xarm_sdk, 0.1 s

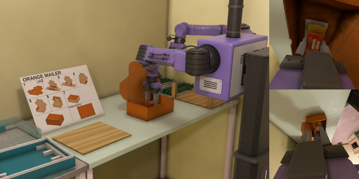R 555 -248 1078, 0 34 -94, -100 0 0, 40. L 540 -36 889, 0 0 -100, 100 -1 0, 49. Base. Camera -733 1466 1554, 65 -70 -29, -73 -69 1
right.set_servo_cartesian([554.9, -248.3, 1078.0, -179.8, 20.0, -89.9])
right.set_gripper_position(363)
left.set_servo_cartesian([540.1, -36.2, 888.6, -179.8, 0.1, 89.5])
left.set_gripper_position(443)
base.move(0.0, 0.0, 0.0)

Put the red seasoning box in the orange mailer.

right.set_servo_cartesian([554.6, -247.5, 1078.3, -179.8, 19.9, -89.9])
left.set_servo_cartesian([541.0, -35.6, 874.4, -180.1, 0.3, 89.8])
left.set_gripper_position(425)
